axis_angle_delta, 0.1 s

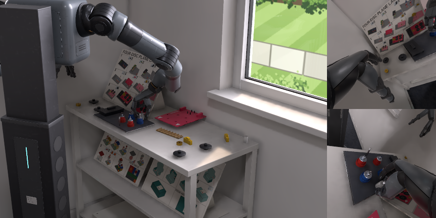R 449 -225 38, 0 -1 -100, -16 99 -1, 26, tips 16 25 123, 25 68 125, 6 68 124, -13 40 66. L 419 180 194, 0 0 -100, -94 34 0, 96, tips 17 13 122, 29 -106 123, 6 -107 125, -18 -107 121. Base. Camera -1542 -1036 849, 89 31 -34, 33 -94 0

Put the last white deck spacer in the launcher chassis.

right position: 0.0 -0.2 2.5; rotation: 0.00 0.01 -1.00 1.0; gripper: 2.6; thumb: 0.0 0.0 0.0; index: 0.0 0.0 0.0; middle: 0.0 0.0 0.0; ring: 0.0 0.0 0.1
left position: 0.0 0.0 0.0; thumb: 0.0 0.0 0.0; index: 0.0 0.0 0.0; middle: 0.0 0.0 0.0; ring: 0.0 0.0 0.0
base: 0.0 0.0 0.0
